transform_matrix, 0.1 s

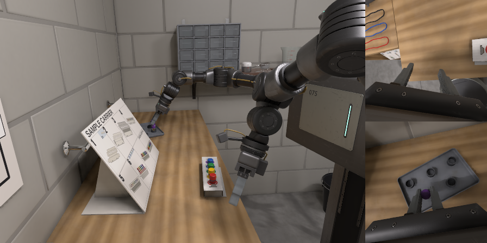R 586 -708 65, 54 -8 -84, -15 -99 0, 21. L 499 105 102, 39 12 -91, -53 -78 -33, 63. Camera 767 584 483, -25 -92 -31, -96 27 -3
right matrix: 0.831 -0.150 0.535 0.586 -0.125 -0.989 -0.083 -0.708 0.541 0.002 -0.841 0.065; gripper: 0.021
left matrix: 0.748 -0.534 0.394 0.499 -0.617 -0.779 0.116 0.105 0.245 -0.330 -0.912 0.102; gripper: 0.063

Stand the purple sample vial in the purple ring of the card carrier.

right matrix: 0.834 -0.124 0.537 0.583 -0.103 -0.992 -0.068 -0.697 0.541 0.002 -0.841 0.097; gripper: 0.013
